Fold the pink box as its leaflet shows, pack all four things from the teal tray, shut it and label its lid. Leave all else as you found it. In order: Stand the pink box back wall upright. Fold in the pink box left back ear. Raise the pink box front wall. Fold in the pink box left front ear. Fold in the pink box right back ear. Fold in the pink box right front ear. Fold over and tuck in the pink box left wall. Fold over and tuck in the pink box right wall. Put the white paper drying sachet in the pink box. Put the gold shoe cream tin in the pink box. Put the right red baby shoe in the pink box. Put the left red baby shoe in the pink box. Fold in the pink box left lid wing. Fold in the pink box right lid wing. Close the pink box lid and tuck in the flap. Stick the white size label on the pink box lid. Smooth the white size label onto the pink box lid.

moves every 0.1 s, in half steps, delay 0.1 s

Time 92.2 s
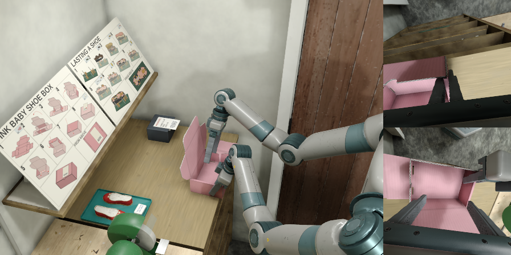C538 R510787564475593472472465410110e588751532 L509810533461591513467500405009e552763442

R591508491537528510500 L489498419
R593508489539530510500 L489498417500504500500
R595512494539530510500 L489500419
R596516498537530510500 L491500441500502500500
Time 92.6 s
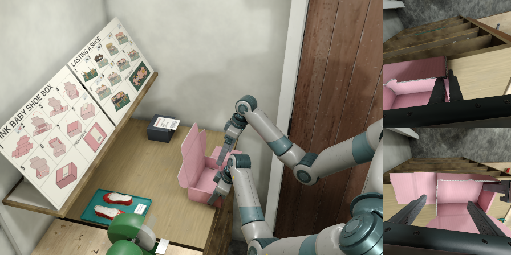C538 R525788563467594497459483411110e603768523 L508810520462591514465500406009e550769431

R598522502537530510500 L496500466
R597538514533528514500
R597558528531526518500
R594578542527522522500 L500506498
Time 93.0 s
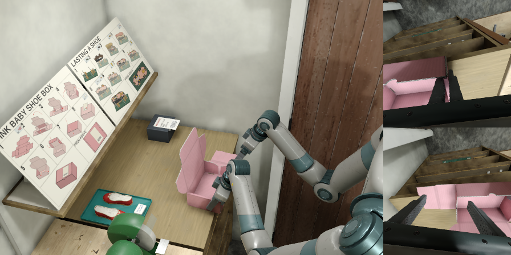C538 R541793565462590523444498417110e621781513 L507810514462591514465500406009e549772425

R589588549525518525500e644544428 L500514498
R577600549521514523500e630532434 L500514498
R566606544517510521500e610522438 L500514496
R542586529511506513500e575512458
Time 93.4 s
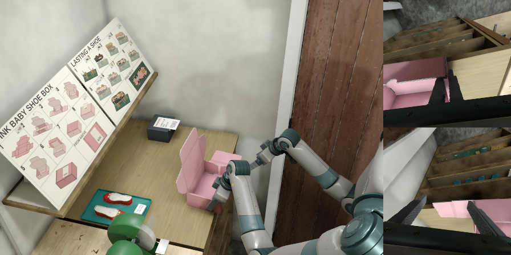C538 R555808573454580538436500423110e645789501 L507811515462591515465500406009e549772425

R521550515
hold
hold
hold
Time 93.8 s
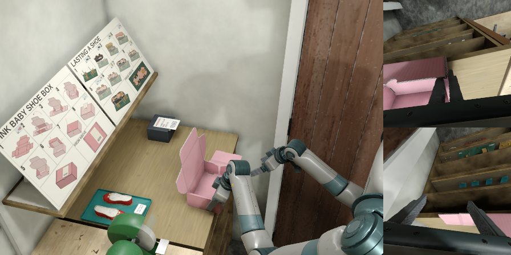C538 R559817576451576542435500424110e655791496 L507811515462591514465500406009e549772425

hold
R481528513500500500460
R462554530500500500460
R448560537500500500475
R446542533
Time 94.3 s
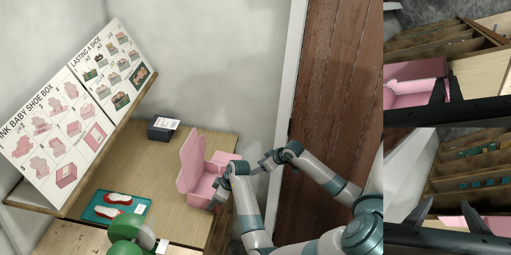C538 R557821578451577542435500424070e653791497 L507811515462591515465500406009e549772425

R448520525
R453502519
R465476512500498500500
R480454507500496500500
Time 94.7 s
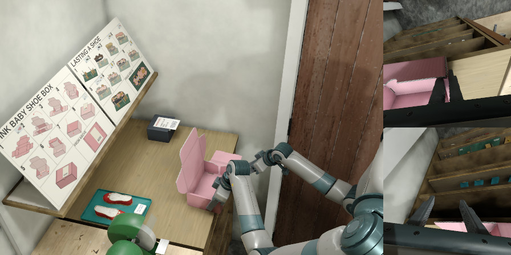C538 R548826583451577542435500424068e646789501 L507811515462591514465500406009e549772425

R488436501500492500500
R490430497498488498500
R488428493496484496500
R486428491494484494500
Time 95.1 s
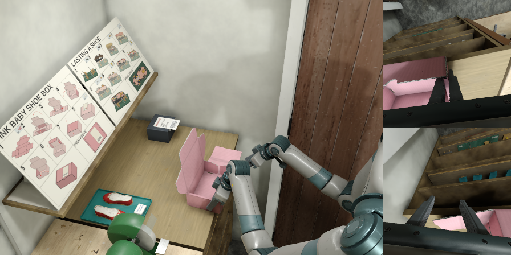C538 R545818584450577540438500422068e643788506 L507811515462591515465501406009e549772425

R487428487494484492500
R485430485494484492500
R483432477494484492500
R480434469492484492500
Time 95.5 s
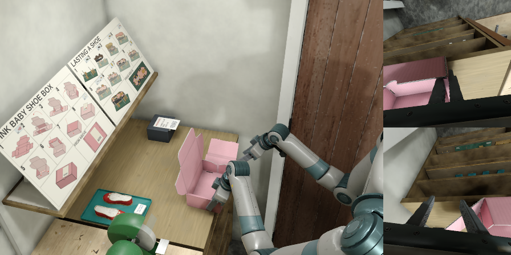C538 R543807582450580533446501416068e640786513 L506811515462591516466502406009e549772424

R478440461492486492500
R478444461494488492500
R484462469
R489478481498496498500
